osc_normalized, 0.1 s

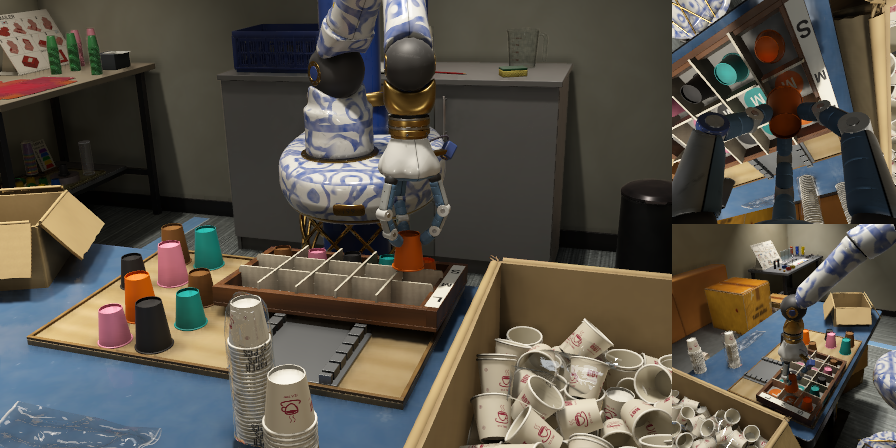R 491 164 130, 7 -1 -100, 93 35 6, 30, tips 0 -21 146, 21 12 146, -21 13 146. Base. Camera 1575 227 546, -93 -15 -34, -14 99 -4

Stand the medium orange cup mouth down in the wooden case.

[-0.001, 0.015, -0.010, 0.003, -0.003, 0.008, 0.78, 0.000, 0.000, 0.000, 0.000, 0.000, 0.000, 0.000, 0.000, 0.000, 0.000, 0.000, 0.000]
